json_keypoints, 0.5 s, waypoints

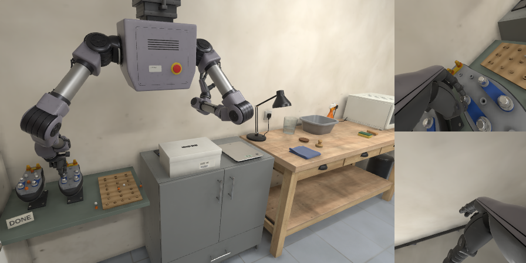R 237 -423 664, 2 -73 68, 82 40 41, 96, tips 15 -12 123, 26 105 124, 5 106 125, -16 106 122, -40 102 103. L 246 445 189, 0 1 -100, -98 19 0, 3, tips 15 -33 124, 21 -58 125, 5 -45 63, -12 -42 56, -28 -39 52. Base. Camera -971 302 813, 83 -43 -34, -45 -89 3
{"right": {"points": [234.4, -335.5, 582.3, 189.2, -446.5, 640.6, 284.1, -399.6, 688.0], "thumb": [15.0, -12.1, 123.1], "index": [25.9, 105.4, 124.4], "middle": [5.0, 106.3, 125.3], "ring": [-16.1, 106.2, 121.7], "little": [-39.7, 102.0, 103.2]}, "left": {"points": [246.5, 443.9, 308.5, 234.9, 447.0, 188.6, 258.0, 442.7, 188.5], "thumb": [15.1, -32.8, 123.8], "index": [21.4, -57.8, 124.9], "middle": [5.0, -44.7, 62.9], "ring": [-11.7, -42.1, 56.2], "little": [-27.6, -39.4, 51.5]}, "base": [0.0, 0.0, 0.000]}

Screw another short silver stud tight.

{"right": {"points": [234.4, -335.3, 582.3, 189.2, -446.3, 640.5, 284.1, -399.4, 688.0]}, "left": {"points": [247.9, 442.5, 308.8, 242.6, 451.7, 188.9, 253.1, 434.7, 188.8], "thumb": [17.2, -45.8, 119.7], "index": [20.5, -45.5, 120.1], "middle": [5.0, -44.4, 63.0], "ring": [-11.7, -42.8, 55.5], "little": [-27.5, -40.0, 50.9]}}
